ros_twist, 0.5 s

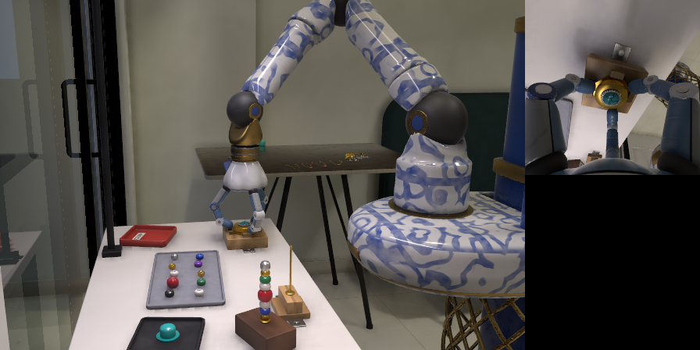R 408 -130 31, 0 0 -100, -97 23 0, 50, tips 0 -34 133, 28 17 134, -28 16 133. Base. Camera 550 915 385, -16 -96 -22, -99 17 0

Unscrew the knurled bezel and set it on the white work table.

twist: {linear: {x: 0.003, y: 0.002, z: 0.010}, angular: {x: -0.01, y: 0.00, z: -0.65}}
gripper: {position: 0.053}
thumb: {thumb_x: 0.000, thumb_y: 0.002, thumb_z: 0.001}
index: {index_x: 0.000, index_y: 0.000, index_z: 0.000}
middle: {middle_x: -0.001, middle_y: 0.001, middle_z: 0.002}
cmd_vel: {linear: {x: 0.000, y: 0.000}, angular: {z: 0.000}}
